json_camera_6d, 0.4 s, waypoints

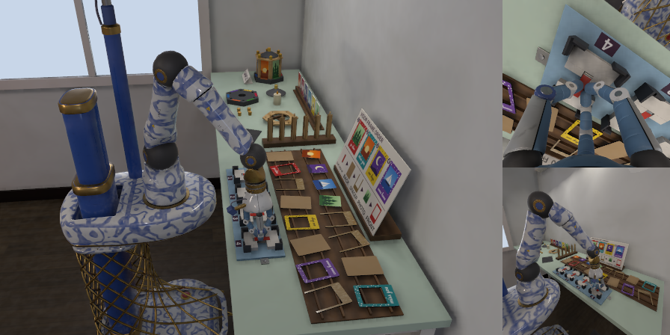R 26 200 1333, 8 92 39, -11 -38 92, 3, tips 0 -14 146, 5 3 145, -8 4 144. Base. Camera 895, 0 -85 -52
{"arm": {"position": [0.026, 0.200, 1.333], "rotation": [-0.991, 0.117, -0.065, -0.105, -0.382, 0.918], "gripper": 0.003, "thumb": [0.000, -0.014, 0.146], "index": [0.005, 0.003, 0.145], "middle": [-0.008, 0.004, 0.144]}, "base": [0.000, 0.000, 0.000]}

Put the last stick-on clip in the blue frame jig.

{"arm": {"position": [0.027, 0.199, 1.332], "rotation": [-0.991, 0.118, -0.066, -0.106, -0.382, 0.918], "gripper": 0.002, "thumb": [0.000, -0.013, 0.145], "index": [0.008, 0.004, 0.145], "middle": [-0.009, 0.005, 0.145]}, "base": [0.000, 0.000, 0.000]}
